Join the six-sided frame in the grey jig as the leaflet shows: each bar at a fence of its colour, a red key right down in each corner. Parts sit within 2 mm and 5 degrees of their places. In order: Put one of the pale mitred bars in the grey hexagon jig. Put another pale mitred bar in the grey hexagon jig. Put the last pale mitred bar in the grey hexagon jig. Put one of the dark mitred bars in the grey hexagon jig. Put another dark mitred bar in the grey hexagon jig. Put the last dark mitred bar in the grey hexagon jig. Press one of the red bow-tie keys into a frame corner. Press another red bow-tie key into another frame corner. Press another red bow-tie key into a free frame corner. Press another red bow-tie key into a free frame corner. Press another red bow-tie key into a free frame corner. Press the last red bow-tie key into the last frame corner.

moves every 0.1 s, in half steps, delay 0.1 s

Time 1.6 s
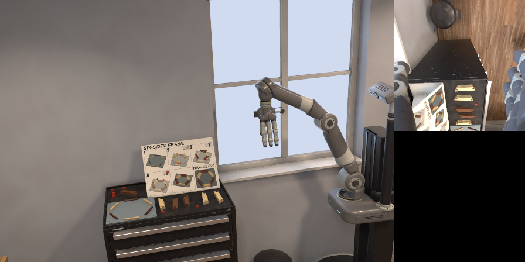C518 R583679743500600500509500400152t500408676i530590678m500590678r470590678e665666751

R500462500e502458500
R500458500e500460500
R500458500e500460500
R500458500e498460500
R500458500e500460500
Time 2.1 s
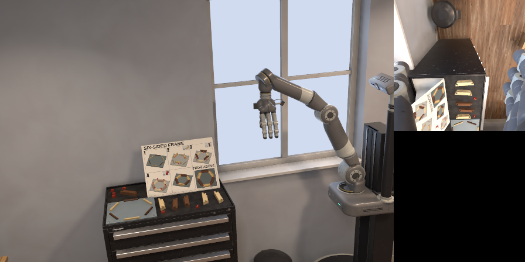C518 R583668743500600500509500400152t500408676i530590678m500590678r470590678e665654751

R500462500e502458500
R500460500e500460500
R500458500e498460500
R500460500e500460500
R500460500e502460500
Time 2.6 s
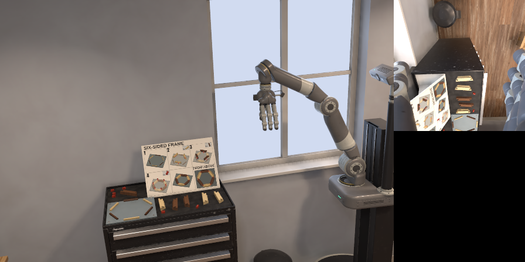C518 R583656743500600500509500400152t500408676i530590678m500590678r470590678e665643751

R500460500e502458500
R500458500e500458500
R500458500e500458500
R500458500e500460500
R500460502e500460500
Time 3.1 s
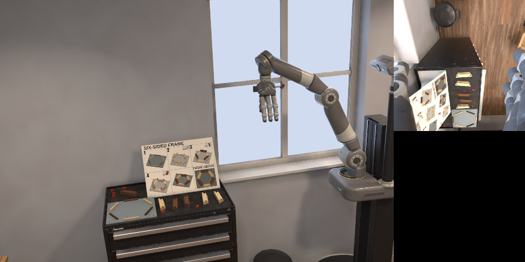C518 R583645743500600500509500400152t500408676i530590678m500590678r470590678e665631751

R500462502e502460500
R500460500e500460500
R500456500e498460500
R500456500e498458500
R500458500e502458500
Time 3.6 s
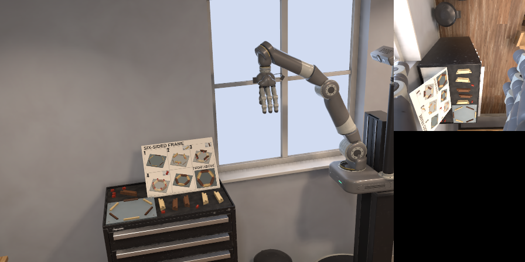C518 R583634743500600500509500400152t500408676i530590678m500590678r470590678e665620751

R500460500e502458500
R500458500e500460500
R500460500e502458500
R500458500e500458500
R500456500e500460500
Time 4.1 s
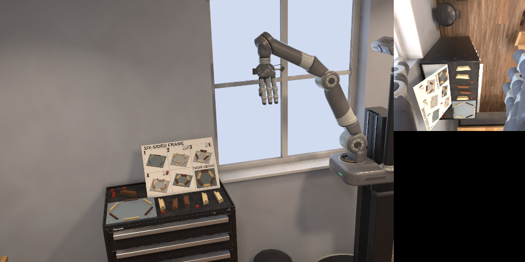C518 R583622743500600500509500400152t500408676i530590678m500590678r470590678e665609751

R500458500e500458500
R500460500e502458500
R500460500e502458500
R500462500e504456501
R500468500e510454502
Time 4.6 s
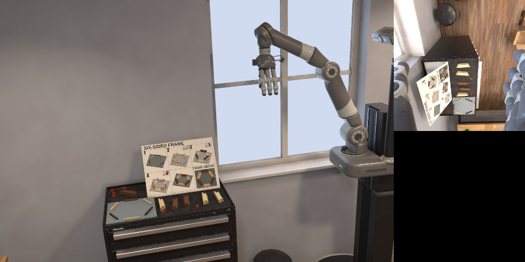C518 R583611743500600500509500400152t500408676i530590678m500590678r470590678e665597751

R502476500e508462501
R502482502e504478501
R500488502e500490500
Re498496500
hold
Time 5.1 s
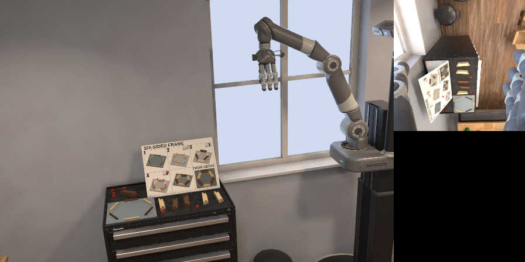C518 R583606743500600500509500400152t500408676i530590678m500590678r470590678e666589751

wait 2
B500500503
B500500510
B500500518
B501500525
R501498496 B501500532
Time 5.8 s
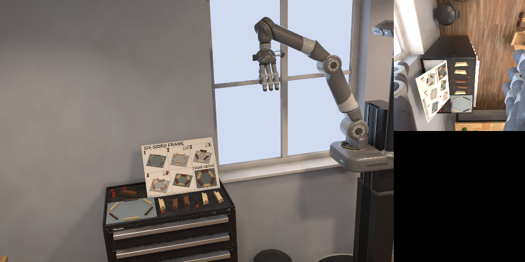C518 R583606739500600500512500401152t500408676i530590678m500590678r470590678e666589749

B501500539
B501500546
B501500552
B501500557
B501500563
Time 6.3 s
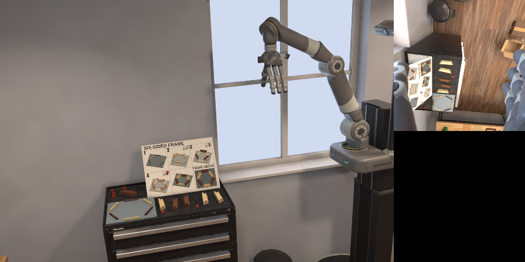C518 R586605718500600500527500404152t500408676i530590678m500590678r470590678e667589741

R500500498 B502500567
B502500571
B502500575
B501500578
B501500580
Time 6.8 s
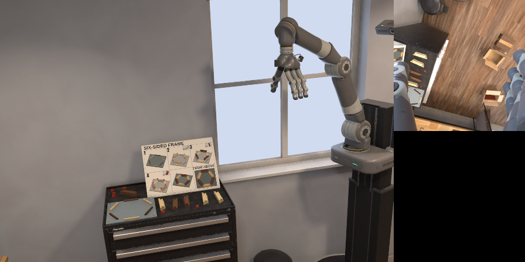C518 R599606684500600500551500414152t500408676i530590678m500590678r470590678e671589727

B502500581
B502500582
R500500500 B502500582
B502500581
B502500580
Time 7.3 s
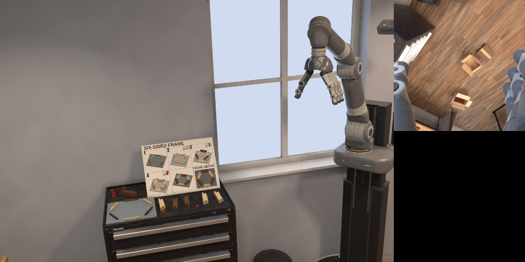C518 R626606650500600500575500434152t500408676i530590678m500590678r470590678e681589714

B502500578
B502500576
B501500572
B501500568
B502500563
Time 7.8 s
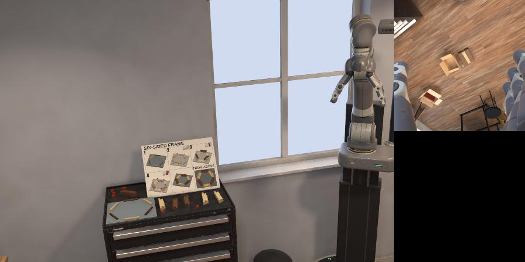C518 R660606627500600500591500459152t500408676i530590678m500590678r470590678e693589704

B502500558
B501500552
R498500502 B501500546
B501500540
B501500534
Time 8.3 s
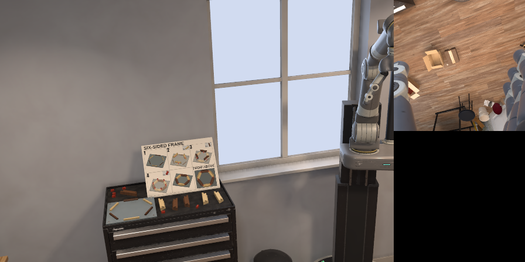C518 R687606618500600500598500480152t500408676i530590678m500590678r470590678e704589700

B500500526
R498500500 B500500518
B500500511
R496498501 B501500504
R498500500 B506500496
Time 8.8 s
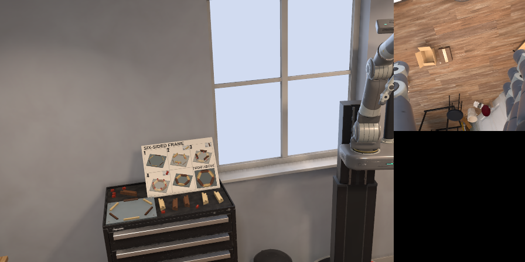C518 R699606616500600500599500489152t500408676i530590678m500590678r470590678e708589699

B515500488
B525500481
B534499475
R497502495 B543499469
B550499465
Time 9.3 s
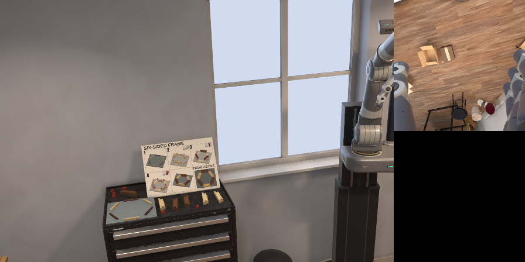C518 R691605607500600500599500484152t500408676i530590678m500590678r470590678e704589689

B556498460
B561498455
R496502499 B565497454
B566497451
B567497452
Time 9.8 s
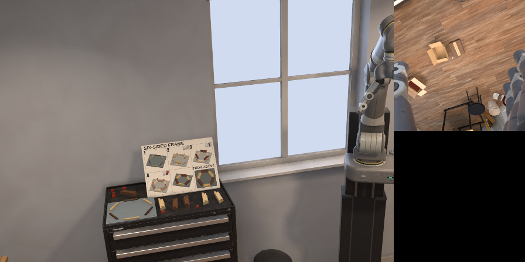C518 R662606581500600500595500468152t500408676i530590678m500590678r470590678e688589661

B566497453
B564497454
B560497457
B554498462
B547498467
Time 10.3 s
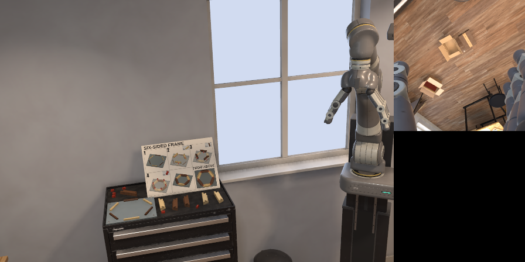C518 R625606558500600500587500451152t500408676i530590678m500590678r470590678e665589632

B540499472
B531499478
B522499484
R504498503 B512499491
B505500496
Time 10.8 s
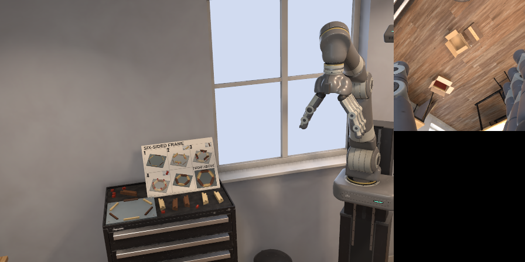C518 R602606549500600500582500443152t500408676i530590678m500590678r470590678e650589618

B507500491
B515499480
R492502497 B523499469
B531499462
B538498454
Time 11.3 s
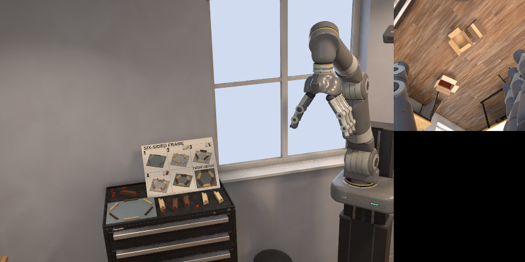C518 R592605548500600500578500438152t500408676i530590678m500590678r470590678e644589614

B545497444
R494502501 B550497438
B554496433
B557496427
B560496425
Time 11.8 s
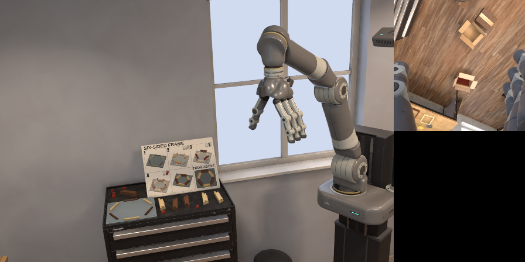C518 R552606552500600500562500422152t500408676i530590678m500590678r470590678e618589605

B560496424
B560495423
B559495425
B556496431
B552496436
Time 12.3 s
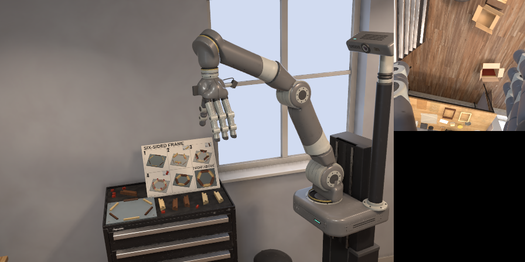C518 R503606571500600500537500407152t500408676i530590678m500590678r470590678e581589602

B547497441
B541497449
R502498500 B534498457
B527498468
B519499479
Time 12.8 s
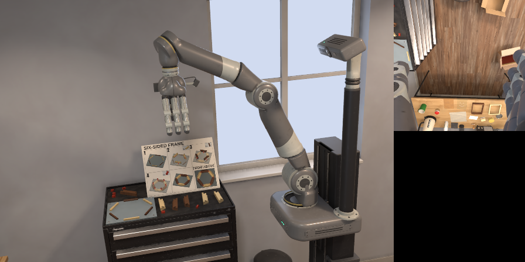C518 R471606594500600500515500401152t500408676i530590678m500590678r470590678e555589607

B511499489
R505498497
hold
hold
hold
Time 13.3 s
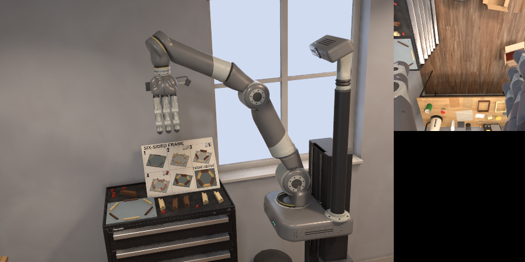C518 R466606598500600500511500401152t500408676i530590678m500590678r470590678e549589608

hold
hold
hold
hold
R500500500
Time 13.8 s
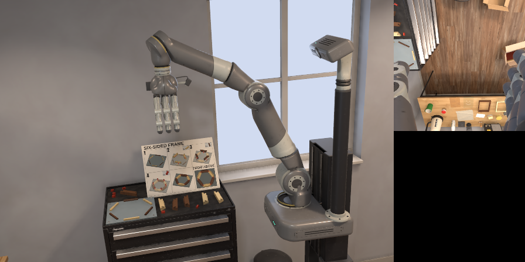C518 R466606598500600500511500401152t500408676i530590678m500590678r470590678e549589608

hold
B500500497
B501500485
B503500467
R497500506 B505500453
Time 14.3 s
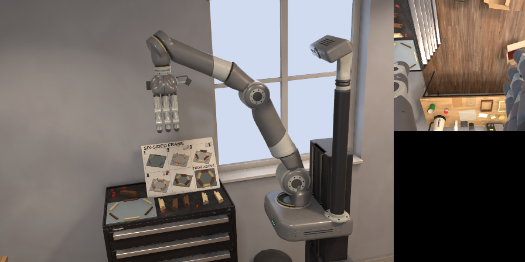C518 R466605603500600500508500400152t500408676i530590678m500590678r470590678e549589609

B506500446
R499500504 B505500448
R502500500 B504500458
B502500474
R501500496 B503500493
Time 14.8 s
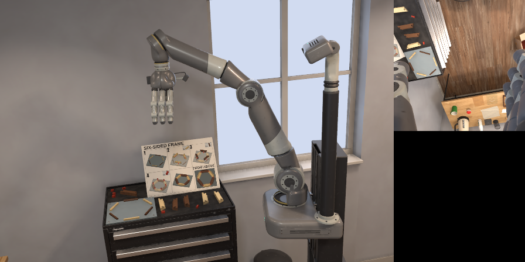C518 R463606629500600500489500401152t500408676i530590678m500590678r470590678e546589619

B512500509
R499500496 B527501524
B541502540
R488504496 B549502547
R495502495 B549503546
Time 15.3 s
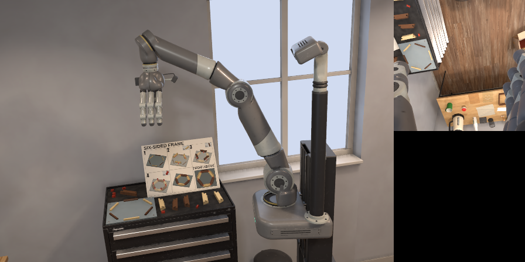C518 R449606620500600500496500400152t500408676i530590678m500590678r470590678e535589618

B543502542
B531502529
B516501516
R508496503 B508501497
B511501474
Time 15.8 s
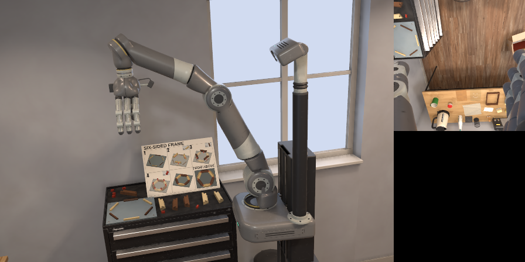C518 R431606605500600500507500400152t500408676i530590678m500590678r470590678e515589611

R499500506 B520500456
B525500447
R491504505 B526500448
B521500455
B513501470
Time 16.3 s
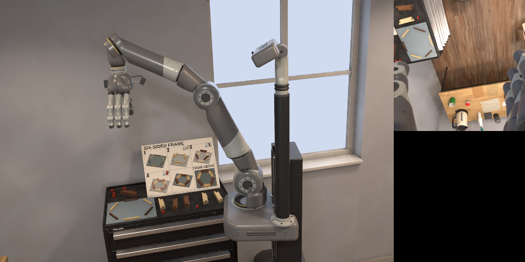C518 R420606629500600500490500401152t500408676i530590678m500590678r470590678e505589619

hold
R503498494
hold
hold
hold
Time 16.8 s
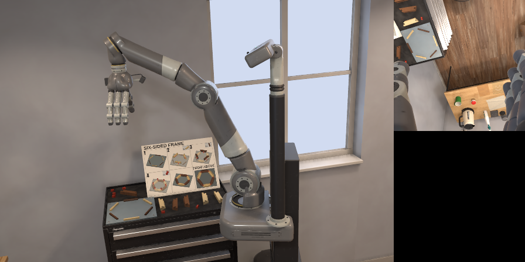C518 R420605633500600500486500401152t500408676i530590678m500590678r470590678e502589622

Ri500501499r500501499 B500500500
Ri500509496r500509496
Ri500517491r500517491
Ri500526485r500526485
Ri500521487r500521487
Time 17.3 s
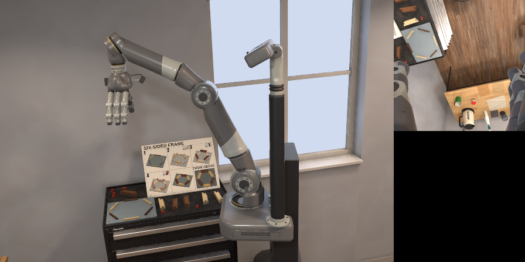C518 R419605633500600500486500401152t500408676i530602672m500590678r470602672e502589622

Ri500515490r500515490
Ri500510492r500510492
hold
hold
R509512509500504500500t500507500m500494500
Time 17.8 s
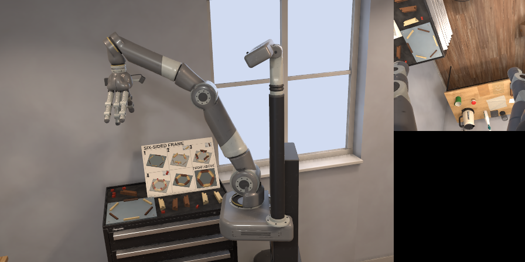C518 R419605634500600500486500401152t500407676i530624658m500590678r470624658e502589622

R517530519500508500500t500512500m500488500
R529546533498514500500t500511500m500489500
R535560544498518498500t500509499m500490499
R541572549498522498500t500507499m500489499
R542576551498522498500t500507500m500489500
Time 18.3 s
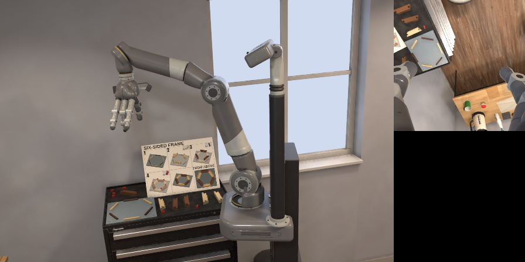C518 R426618642502600499474499403131t500421676i530625657m500575678r470625657e513585622

R544576554498522500500t500507500m500488500
R544576554498522500500t500507500m500487500
R544576554498524498500t500507500m500488500
R544576552498524498500t500508499m500488500
R544576552498522498500t500508499m500488500
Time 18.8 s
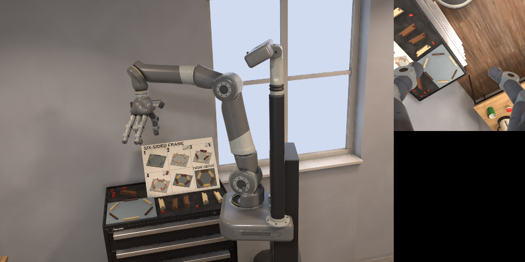C518 R438640656503600496453498412102t500431676i530625657m500556678r470625657e526582621

R544576554498522500500t500509500m500488500
R544578554498522500500t500509500m500488500
R544578554498522498500t500510500m500488500
R542576551500522498500t500510500m500488500
R542576551500522500500t500510500m500488500
